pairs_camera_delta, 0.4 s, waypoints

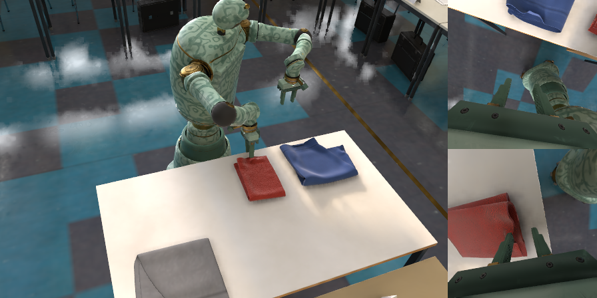R 119 15 1856, 4 85 53, -29 -50 82, 38. L 305 -234 1941, -4 71 70, -92 25 -31, 45. Base. Camera 2150, 4 -71 -70

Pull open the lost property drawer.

R: position x=-3 y=-25 z=-8 rotation rx=+8.2 ry=-3.8 rz=+0.3 grip=+5 | L: position x=+0 y=+0 z=+0
